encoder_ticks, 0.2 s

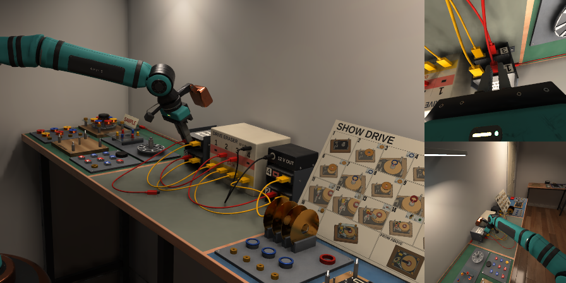R joints 50 3 99 18 56 -42, 559 -507 109, 44 -12 -89, 26 96 0, 13. Camera -761 -1620 576, 77 58 -27, 61 -79 3
2617,2085,3174,2252,2689,1571,13

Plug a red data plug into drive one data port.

2621,2079,3184,2269,2673,1556,24
